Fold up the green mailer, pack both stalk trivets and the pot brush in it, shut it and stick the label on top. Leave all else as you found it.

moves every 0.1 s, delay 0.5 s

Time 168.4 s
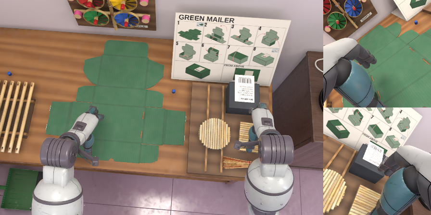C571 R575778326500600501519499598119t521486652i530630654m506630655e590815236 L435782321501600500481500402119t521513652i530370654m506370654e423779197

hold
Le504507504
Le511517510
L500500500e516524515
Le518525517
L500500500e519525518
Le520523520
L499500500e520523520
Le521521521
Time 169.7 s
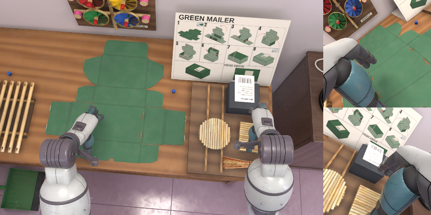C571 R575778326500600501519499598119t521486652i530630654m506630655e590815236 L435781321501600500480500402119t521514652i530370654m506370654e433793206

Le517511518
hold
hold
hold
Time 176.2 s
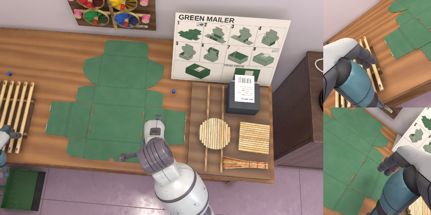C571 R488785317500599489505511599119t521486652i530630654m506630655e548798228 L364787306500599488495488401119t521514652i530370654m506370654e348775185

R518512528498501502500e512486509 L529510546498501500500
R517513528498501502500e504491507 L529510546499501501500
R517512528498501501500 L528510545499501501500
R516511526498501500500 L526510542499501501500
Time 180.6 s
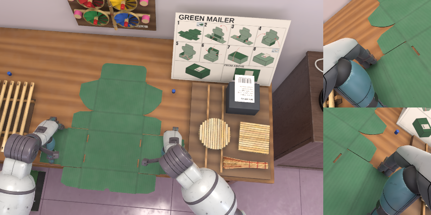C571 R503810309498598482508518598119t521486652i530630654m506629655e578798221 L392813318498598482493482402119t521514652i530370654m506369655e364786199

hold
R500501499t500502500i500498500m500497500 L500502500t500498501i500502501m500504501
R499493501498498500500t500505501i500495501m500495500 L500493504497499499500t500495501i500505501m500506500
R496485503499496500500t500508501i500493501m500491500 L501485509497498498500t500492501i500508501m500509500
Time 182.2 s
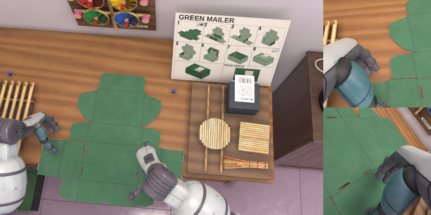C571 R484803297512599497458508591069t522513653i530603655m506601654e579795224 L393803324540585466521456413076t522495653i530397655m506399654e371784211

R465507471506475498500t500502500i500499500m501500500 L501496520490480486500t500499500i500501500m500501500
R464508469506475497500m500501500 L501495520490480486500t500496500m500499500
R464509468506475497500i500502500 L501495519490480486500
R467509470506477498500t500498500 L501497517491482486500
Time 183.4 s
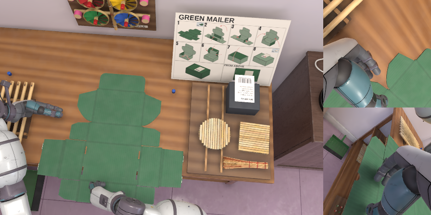C571 R448811274510594534403502524055t521520653i530595654m506596654e574793228 L396798346593537493531414460050t522478653i530407655m506407654e387779232

L521501498
R500500500 L528501498
L533501497
L535501497
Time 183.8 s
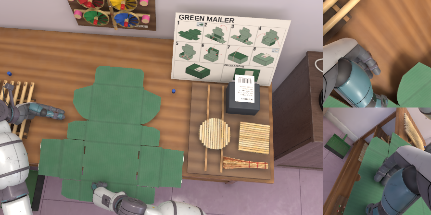C571 R449819274510594533403502525055t521520653i530595654m506596654e576795225 L396805346592537492532414460050t522477653i530407655m506407654e388780231

L537501497
L538501497
Ri501500501 L538500497
R500499500 L535500497
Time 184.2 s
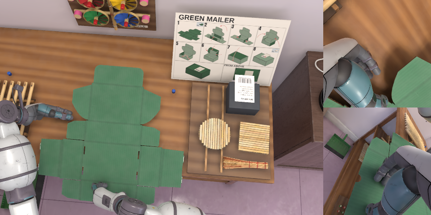C571 R449820274510594533403501525055t521520653i530595654m506596654e576795225 L407806345592538493532414460050t522477653i530407655m506407654e393785229

R500490501 L522501498
R500480502 L508500499
R500474503
R500475505i499500499 L499500500
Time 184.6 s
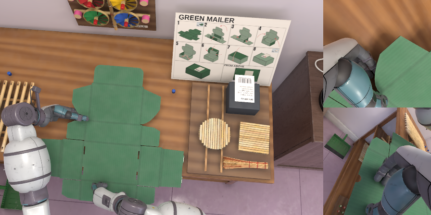C571 R449820274510594533403502524055t521520653i530595654m506596654e576795225 L421806344592538493532414460050t522477653i530407655m506407654e398790228

R503479515499500501500
R507484527499501503500
R510489539499501505500
R511492546499501506500
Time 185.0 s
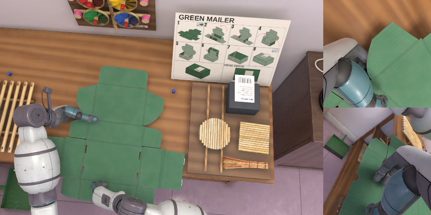C571 R449814275510594533403501524055t521520653i530595655m506596654e575794226 L429806344592538493532414460050t522477653i530407655m506407654e403793227

R510498549499501505500
R508502549499501503500 Li501500500
R506507544500500502500
R504512537
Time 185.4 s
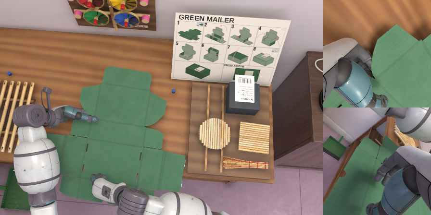C571 R451806285507594532403498525055t521520653i530595654m506596654e576789231 L429806344592537493532414460050t522477653i530407655m506407654e403792227

R502518524
R501520512
R501522503 Li499500499
R501522502e502505495
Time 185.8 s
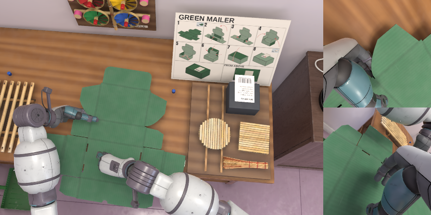C571 R454805303502595530404494526055t521520653i530595654m506596654e577786234 L429806344592537493532414460050t522477653i530407655m506407654e403792227

R501521502 Lm500502500
Li500502500
Rt503501501 Li500503500m500504500
Lm499505499
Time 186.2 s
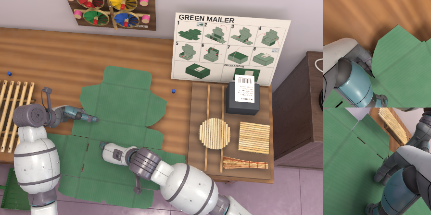C571 R454812311502595530404493526055t522520653i529595654m506596654e575785236 L429806343592537492532414460052t522477653i531405655m506406654e403792227

Rt504502502 Li500503500
Ri501501501 L500500501501500500500i500503500
Rt505502502 L500498497507503500500m500505499
L500496492513506500500
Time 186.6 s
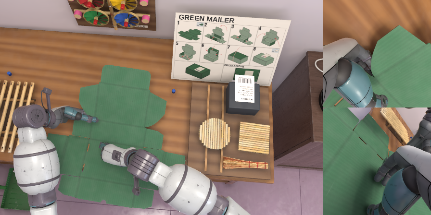C571 R454813311504595531404495526056t519519652i529595654m506596654e574785236 L429805343592537493532414460052t522477653i530405654m506404655e403792227

Rt505502501 L500495489517507500500i500503500
L500495488518507500500m500505499
L500496488517507500500
Rt506501500 L499496488517507500500
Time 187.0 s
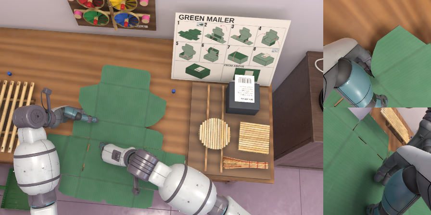C571 R454813311504595531404496527055t519520653i530595655m506596654e574785236 L429805343592538493531415458051t522477653i530407654m505405655e403793227

L499497488517507500500
Ri500502500 L500499488517508500500
L500500488517508500500
Rt506502501i499502500 L501501488518509501500m501504499
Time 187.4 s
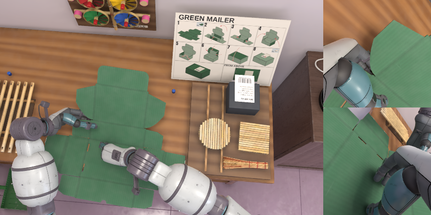C571 R454813311504595531404496527055t520520654i530595655m506596654e574785237 L428803338591540493527428436050t522477653i530407655m505407655e402799218

L501501487518509501500i500502500
Rt507502501 L502501487517509501500
L502503488517509501500m500503499
Rt507503501 L502505490517509501500i501501500
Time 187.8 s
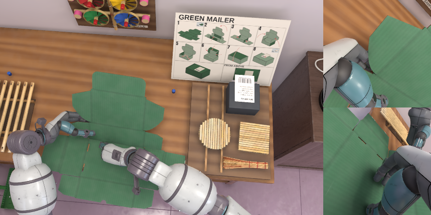C571 R454813311504595531404495526055t520520653i530595655m506596654e574785237 L428801333590542495520447418050t522477653i530407655m506407655e401804209

L502507491517509501500
L502508492517510502500m499502500
Rt507502500 L501509493517510502500
L501510493517509502500m499501500
